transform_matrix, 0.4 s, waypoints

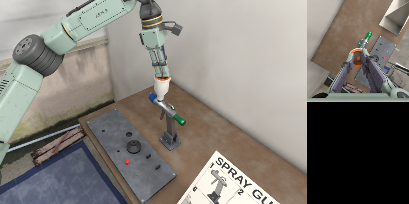R 819 29 1144, 18 -25 -95, -82 -57 0, 21. Base. Camera 479 -380 1466, 45 60 -67, 83 -56 5
matrix: 0.540 -0.822 0.179 0.819 -0.783 -0.569 -0.252 0.029 0.309 -0.004 -0.951 1.144; gripper: 0.021
base: 0.000 0.000 0.000

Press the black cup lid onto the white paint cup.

matrix: 0.453 -0.880 0.144 0.774 -0.839 -0.475 -0.266 0.025 0.303 0.000 -0.953 1.176; gripper: 0.036
